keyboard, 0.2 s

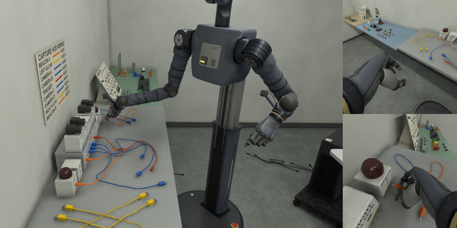R -382 748 1597, -49 87 -4, -8 0 100, 0, tips 17 35 106, 19 56 108, 6 40 64, -10 38 59, -20 38 54. L 345 536 987, -47 85 23, 44 0 90, 17, tips 15 -24 124, 15 -69 125, 6 -43 74, -10 -40 66, -22 -39 59. Base. Camera 776, 2 40 92, 100 -5 0

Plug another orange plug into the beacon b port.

R> a1 w1 L> x1
